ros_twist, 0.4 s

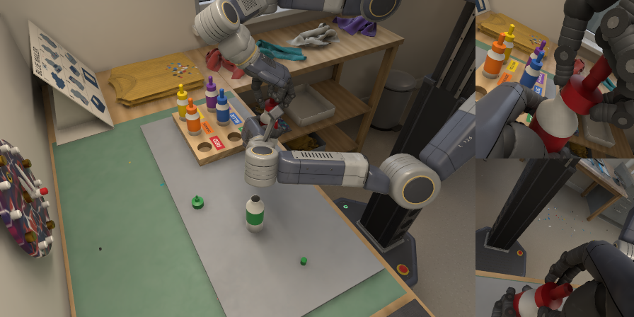R 450 -114 271, -1 3 -100, -91 42 2, 24, tips 16 27 124, 24 67 125, 6 66 125, -10 43 56, -22 42 50. L 431 -124 184, -84 -31 -44, -35 93 2, 18, tips 15 -28 123, 23 -58 124, 6 -64 124, -11 -44 56, -22 -42 51. Base. Camera 805 423 731, -31 -63 -71, -89 45 -1

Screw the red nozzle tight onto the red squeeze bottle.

right_twist: {linear: {x: -0.001, y: 0.000, z: -0.015}, angular: {x: 0.00, y: 0.00, z: 0.17}}
right_gripper: {position: 0.009}
right_thumb: {thumb_x: 0.000, thumb_y: 0.025, thumb_z: -0.013}
right_index: {index_x: -0.003, index_y: -0.012, index_z: -0.007}
right_middle: {middle_x: 0.001, middle_y: -0.011, middle_z: -0.006}
right_ring: {ring_x: 0.000, ring_y: 0.000, ring_z: 0.000}
right_little: {little_x: 0.000, little_y: 0.000, little_z: 0.000}
left_twist: {linear: {x: 0.000, y: 0.000, z: -0.001}, angular: {x: 0.01, y: -0.01, z: -0.13}}
left_gripper: {position: 0.003}
left_thumb: {thumb_x: 0.000, thumb_y: 0.000, thumb_z: 0.000}
left_index: {index_x: 0.000, index_y: 0.000, index_z: 0.000}
left_middle: {middle_x: 0.000, middle_y: 0.000, middle_z: 0.000}
left_ring: {ring_x: 0.000, ring_y: 0.000, ring_z: 0.000}
left_little: {little_x: 0.000, little_y: 0.000, little_z: 0.000}
cmd_vel: {linear: {x: 0.000, y: 0.000}, angular: {z: 0.000}}
